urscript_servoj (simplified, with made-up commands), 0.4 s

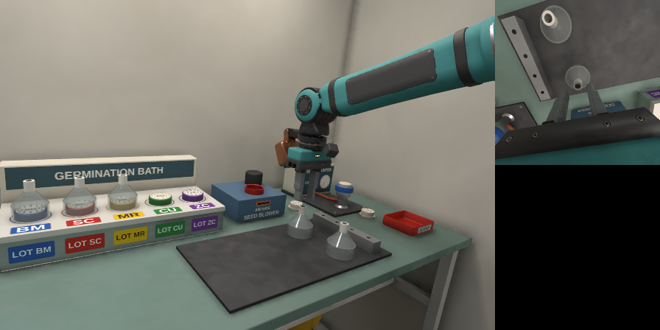R joints 0 2 107 0 71 2, 661 -2 115, 0 0 -100, 4 100 0, 34. Base. Camera 138 582 354, 78 -59 -22, -58 -81 9
servoj([0.0038, 0.0312, 1.8632, -0.0010, 1.2455, 0.0408])
rq_move(176)
set_base([0.000, 0.000, 0.0000])

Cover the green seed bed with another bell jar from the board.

servoj([0.0019, 0.0384, 1.8875, -0.0010, 1.2141, 0.0427])
